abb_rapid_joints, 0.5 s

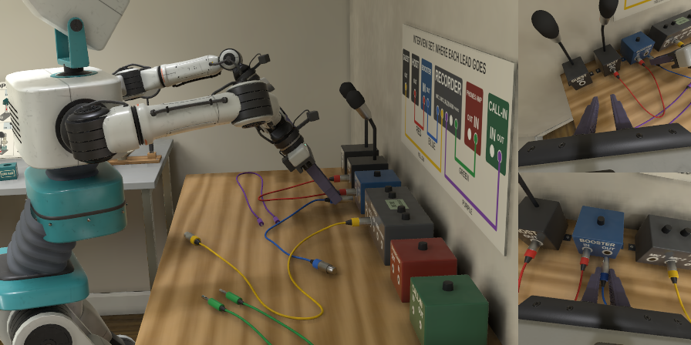R joints 97 12 -112 76 -116 72 96, 655 -111 41, 54 -24 -80, -41 -91 0, 19. L joints 86 41 -74 70 -86 63 -17, 684 189 154, 46 -45 -76, -70 -72 1, 29. Torso joints 283. Base. Camera -215 -1595 598, 39 88 -27, 91 -42 -4
T_ROB_R: MoveAbsJ [97.0,12.2,-112.0,75.8,-116.3,72.4,96.4], vmax, fine, tool0;
T_ROB_R: g_MoveTo 18.6;
T_ROB_L: MoveAbsJ [85.9,40.7,-74.0,70.4,-85.9,62.8,-17.2], vmax, fine, tool0;
T_ROB_L: g_MoveTo 28.7;
Set_torso [282.8];
Set_base [0.0,0.0,0.0];

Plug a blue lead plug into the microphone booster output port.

T_ROB_R: MoveAbsJ [96.1,11.7,-111.6,70.6,-115.6,70.5,92.3], vmax, fine, tool0;
T_ROB_R: g_MoveTo 0.0;
T_ROB_L: MoveAbsJ [85.9,40.7,-74.0,70.3,-85.9,62.9,-17.3], vmax, fine, tool0;
